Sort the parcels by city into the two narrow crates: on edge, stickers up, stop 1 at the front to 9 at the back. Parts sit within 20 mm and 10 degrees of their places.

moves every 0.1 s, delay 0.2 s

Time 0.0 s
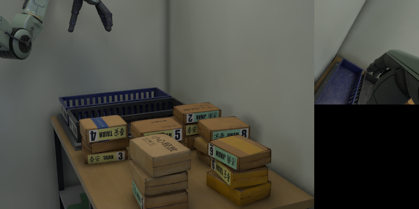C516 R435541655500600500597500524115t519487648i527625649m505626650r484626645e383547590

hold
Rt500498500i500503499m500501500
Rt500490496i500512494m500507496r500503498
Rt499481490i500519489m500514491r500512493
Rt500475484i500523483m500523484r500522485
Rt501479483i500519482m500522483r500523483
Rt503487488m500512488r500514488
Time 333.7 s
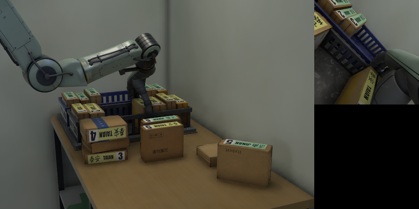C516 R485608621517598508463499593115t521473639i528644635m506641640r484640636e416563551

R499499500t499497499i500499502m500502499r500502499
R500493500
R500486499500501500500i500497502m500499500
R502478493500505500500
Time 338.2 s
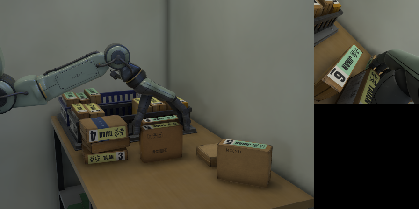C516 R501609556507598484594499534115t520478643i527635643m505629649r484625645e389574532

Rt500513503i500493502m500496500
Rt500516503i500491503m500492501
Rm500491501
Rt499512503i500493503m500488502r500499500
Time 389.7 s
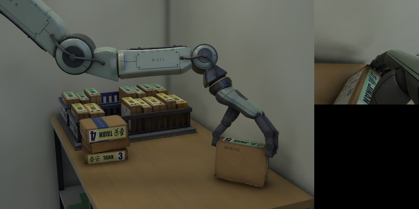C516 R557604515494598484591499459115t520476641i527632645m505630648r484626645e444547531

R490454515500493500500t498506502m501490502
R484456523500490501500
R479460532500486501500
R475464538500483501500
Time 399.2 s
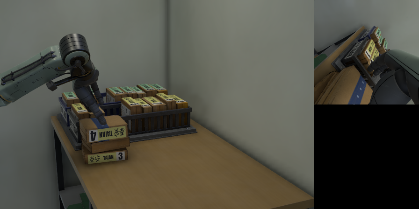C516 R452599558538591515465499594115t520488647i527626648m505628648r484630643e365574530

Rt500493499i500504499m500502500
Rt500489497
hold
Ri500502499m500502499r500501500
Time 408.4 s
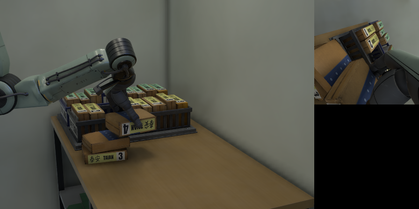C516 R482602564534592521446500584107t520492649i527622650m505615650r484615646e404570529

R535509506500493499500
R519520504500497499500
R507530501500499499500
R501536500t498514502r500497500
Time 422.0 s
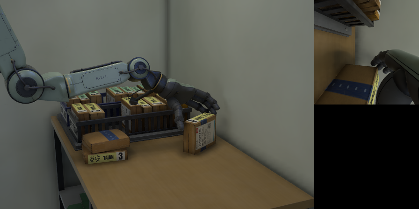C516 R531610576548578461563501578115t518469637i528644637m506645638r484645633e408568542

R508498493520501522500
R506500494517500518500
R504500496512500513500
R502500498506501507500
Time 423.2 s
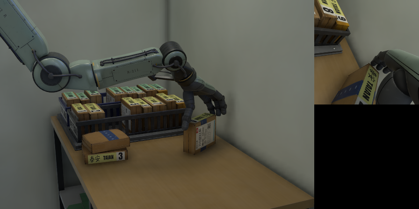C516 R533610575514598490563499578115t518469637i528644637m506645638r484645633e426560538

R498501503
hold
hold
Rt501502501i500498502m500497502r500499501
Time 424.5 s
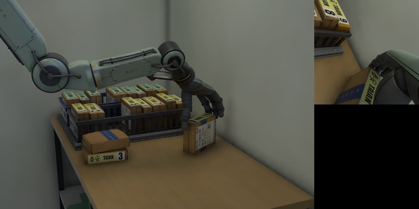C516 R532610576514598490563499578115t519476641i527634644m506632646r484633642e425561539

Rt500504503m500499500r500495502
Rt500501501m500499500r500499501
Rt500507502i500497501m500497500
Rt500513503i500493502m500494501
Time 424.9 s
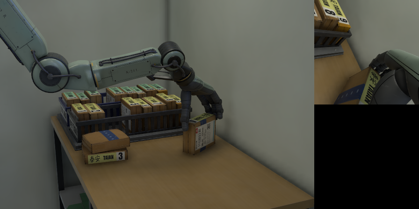C516 R532610576514598490563499578115t519479644i527636643m506631648r484627645e425561539

Rt500517504i500491503m500492501
Rm500491502
Rm500490502r500499500
Rt500512503
Ri500493503m500489502
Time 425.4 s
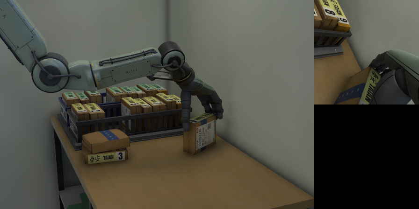C516 R532610576514598490563499578115t519485645i527632644m505631648r484627645e425561539

R499499500t500510502
R499493500
R500485500
R500470500
R497458502t497509502
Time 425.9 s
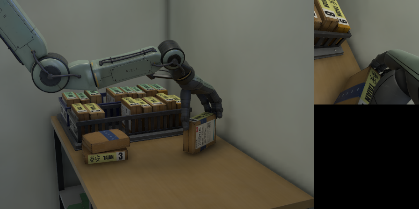C516 R532605576514598490563499578115t521486646i528633644m505631648r484627645e425561539

R488452507500495500500
R475451513500489500500
R460452520500484500500
R449456526499479501500
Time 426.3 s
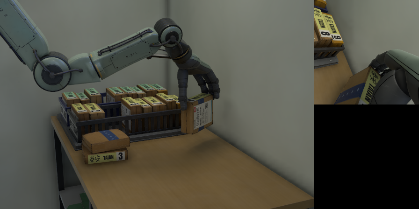C516 R524585580516598492554498584115t519485646i528632644m505631648r484627645e425560540

R444467529499476501500
R443478529500476501500
R442490529500476501500
R442497530500475502500
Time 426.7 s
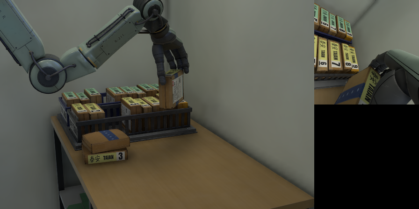C516 R503573590519598496526499597115t519485646i528632644m505631648r484627645e420563542

R442500530500475502500
R443501529500476501500
R444505528500477501500
R449508526500478502500
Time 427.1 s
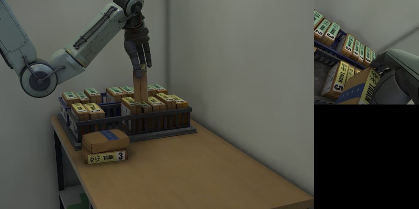C516 R474573604519598503485500599115t519485646i528632644m505631648r484627645e411566545

R462511520500484502500
R476511512501490501500
R488506506501495501500t498509502i499492503m501488502
hold
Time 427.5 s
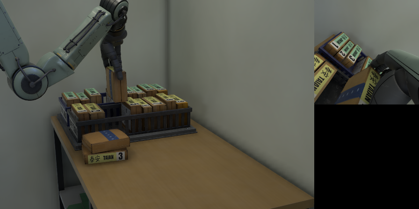C516 R460577611517598506465500594115t519485646i528632644m505631648r484627645e404569546

hold
hold
R500506499
R500513499500499501500
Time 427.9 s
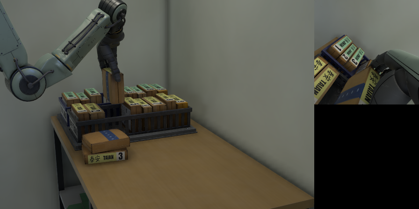C516 R459577612516598507464499593115t519484645i527632644m506630648r484627645e404569546

R499521499
R500527499
R500531500
R499532500
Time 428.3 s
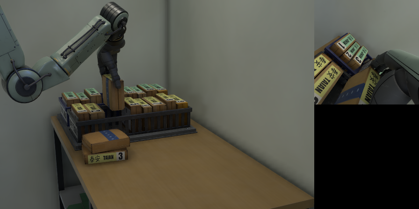C516 R459588611515599507463499593115t519484645i527632645m506630648r484627645e401570544

R498532502
R499531503
R501525503
R502518503
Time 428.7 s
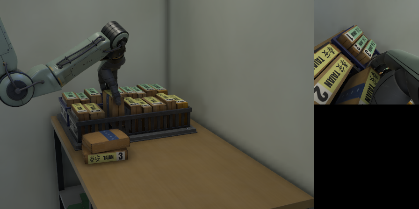C516 R459601612515599507463499593115t519484645i527632645m506630649r484627645e396572541

R505509503
R509502503
R510499503
R508499503
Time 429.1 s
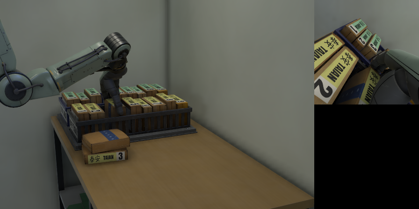C516 R461606614515599507463499593115t519484645i527632645m506630649r484627645e396571542

R506500501
R504500499
R502501498
R502501497
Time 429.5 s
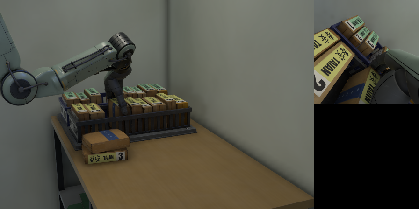C516 R464607614515599507463499593115t520484645i528632645m506630649r484627645e399571543

hold
Rt498509501m500488502r500497501
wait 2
Rt499504501i500496501m500494501r500498500
Rt500499500i500499500m500499500r500501500
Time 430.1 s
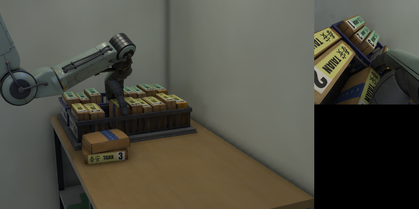C516 R464607614515599507463499593115t521484645i528633644m506631649r484628645e399571543

R500499500i500501500m500500499
R500498500t499499499m500501499r500501499
R500497500i500500499r500501499
Rt499499499i500500499m500501499r500502499
Rt499495497i500505496m500505497r500505497
Rt502490495i499508495m500507494r500508495
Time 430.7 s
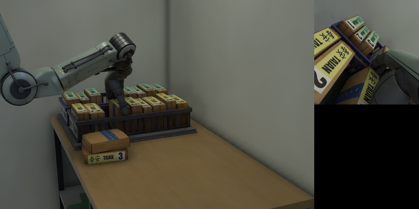C516 R464606614515599507463499593115t520482644i528634643m506633647r484629644e399571543

Rt498492496r500508494
Rt498496498i500502499r500506496
R500499500t498498498i500501499m499502498r500505497
R500494500t500498498i500501499m499503498r500504497
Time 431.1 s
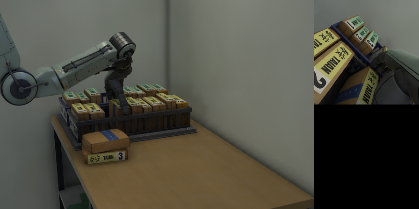C516 R464606614515599507463499593115t519473640i527642638m506640642r484638638e399571543

R500487500i500501499
R501479497500504499500t501499499i500500501m500501499
R502474492500510499500
R503479485500517498500i500499501
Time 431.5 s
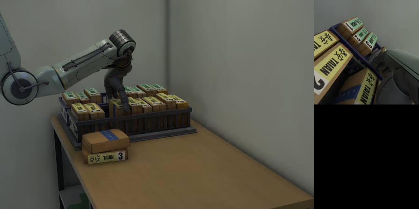C516 R464602614516599507464499593115t519471638i527642638m505642640r484642635e399571543

R504488479500524497500
R505495476500528496500
R506499476500529495500
R506501476499529495500
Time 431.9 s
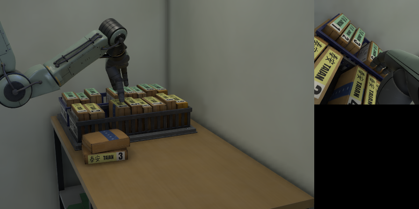C516 R467594605521598501499499600115t520471638i527641639m505642639r484642635e391573538

R506501475498530495500
R507501475498530496500
R507501476497529496500
R507501476496529496500
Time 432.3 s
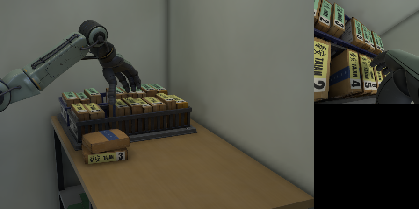C516 R469594595525596490538499592115t520471638i527641639m505642639r484642635e379575532

R507501476496529496500
R507506477496528497500
R507510479496526497500
R505512485496519498500
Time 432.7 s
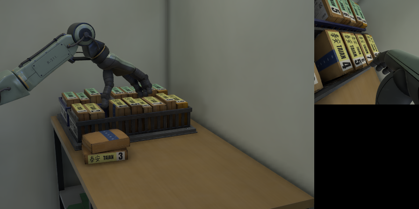C516 R473595583522594476575500566115t520471638i527641639m505642639r484642635e376575530

R503511491497512499500
R502507496
hold
R500500500500500500500
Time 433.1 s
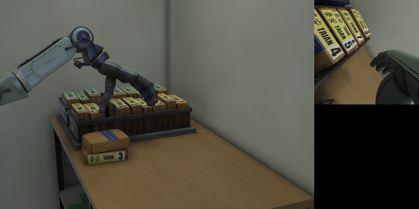C516 R475599577516593467589500545115t520471638i527641639m505642639r484642635e376575530

hold
B499500500
B491500500
B478500500
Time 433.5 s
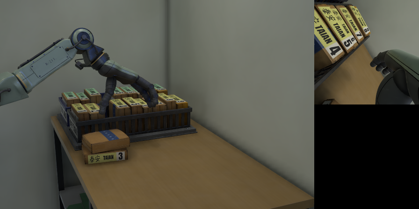C516 R474599577516593467589500545115t520471638i527641639m505642639r484642635e376575530

B465500498
B458500497
B460500497
B469500498
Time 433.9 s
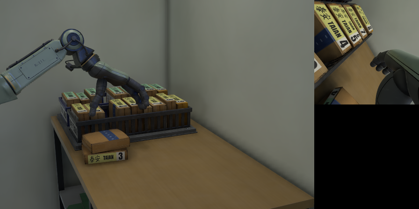C516 R462599571516593467589500545115t520471638i527641639m505642639r484642635e364575524

B483500498
hold
hold
R501501500
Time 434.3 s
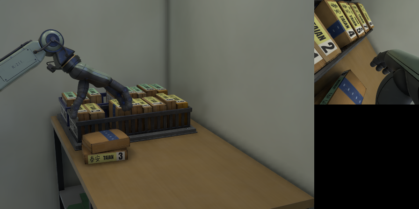C516 R455599565516593467590500544115t520471638i527641639m505642639r484642635e356575519

hold
hold
hold
hold
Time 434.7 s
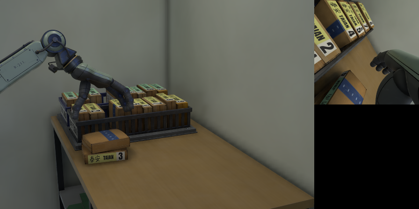C516 R455599566516593467590500545115t520471638i527641639m505642639r484642635e356575519

hold
hold
R499500500
R499505500
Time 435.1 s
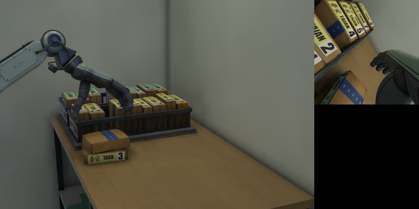C516 R455599566516593467589500545115t520471638i527641639m505642639r484642635e356575519

R500511500
R500518500
R499523500500500499500
R499520500
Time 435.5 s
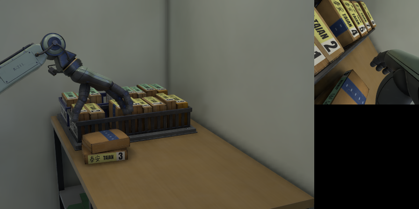C516 R455604566516593467589500545115t520471638i527641639m505642639r484642635e355575518

R499513500
R500506500
hold
hold
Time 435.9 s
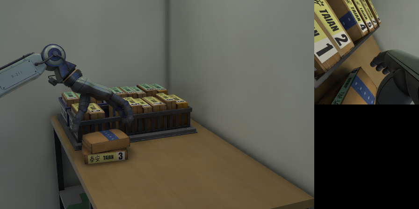C516 R455611566517593467589500545115t520471638i527641639m505642639r484642635e353575517

hold
R500503499
R501508497
R502513494500501500500
R503517493
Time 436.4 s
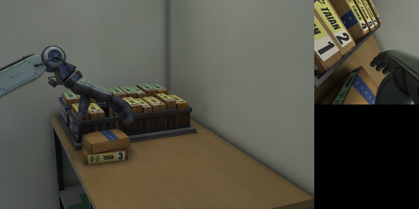C516 R455613565517593467589500545115t520471638i527641639m505642639r484642635e352575517

R502515494
R501510496
R501505498500500500500
hold
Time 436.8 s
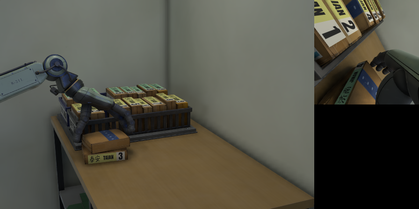C516 R456619563516593466590500544115t520471638i527641639m505642639r484642635e351575516

R500499500
Rt500502501i500498501m500498501r500499501
Rt500505504i500495504m500495504r500496503
Rr500496503
Rt500503502i500495503m500495503r500496503
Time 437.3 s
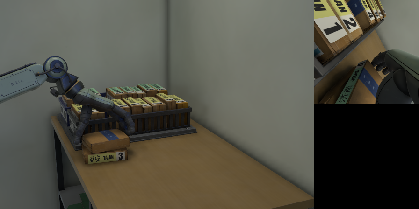C516 R456619563516593466590500544115t520473639i527639640m505640641r484641636e351575516

Ri500498501m500495503r500496503
Rt500501500m500495503r500496503
Rt500502501m500496503r500495503
Rt500503502m500495503r500495503
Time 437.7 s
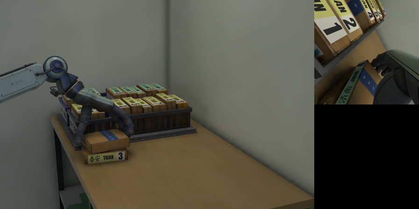C516 R456619563517593466590500544115t520477641i527636643m505633645r484635640e351575516

Rt500503502m500495503r500495503
Rt500503502m500500499r500496503
Rt500504502m500502499r500495503
Rt500504503m500502499r500495502
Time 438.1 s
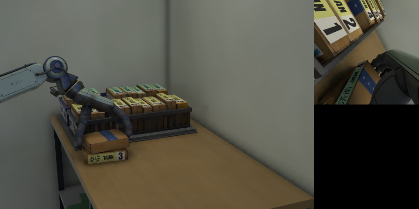C516 R456619563517593466590500544115t519480644i527636643m505630647r484629644e351575516

Rt500503502r500499500
Rt500504500i500497501m500498500
Rt501511502i500494502m500496500
Rt500514503i500492503m500495501r500497501
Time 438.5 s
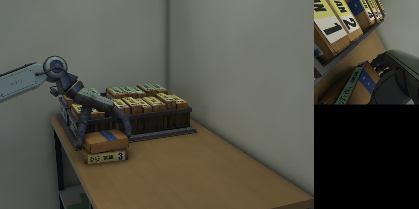C516 R456618563516593466590500544115t519481645i527635643m505631647r484629644e351575516

hold
Rr500496501
hold
Rm500496501
hold
Rt499510502
hold
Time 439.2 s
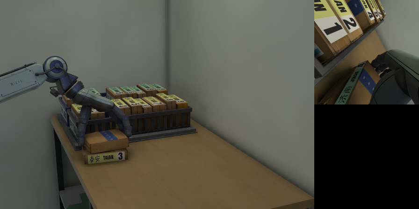C516 R456618563516593466590500544115t520487646i527632644m505629647r484629644e351575516

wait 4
R501501501
hold
hold
hold
R500494500
R501485500
